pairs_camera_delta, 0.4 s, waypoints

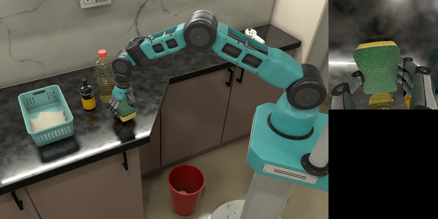R -172 0 1212, -12 76 64, -80 31 -51, 48, tips 0 -36 122, 19 27 124, 0 26 124, -19 26 124. Camera 1652, 1 -76 -65

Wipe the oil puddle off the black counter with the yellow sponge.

position x=+5 y=+11 z=+20 rotation rx=+0.5 ry=+0.4 rz=+0.2 grip=-17 thumb thumb_x=+0 thumb_y=+6 thumb_z=+0 index index_x=+0 index_y=-4 index_z=-1 middle middle_x=+0 middle_y=-4 middle_z=-1 ring ring_x=+0 ring_y=-4 ring_z=-1
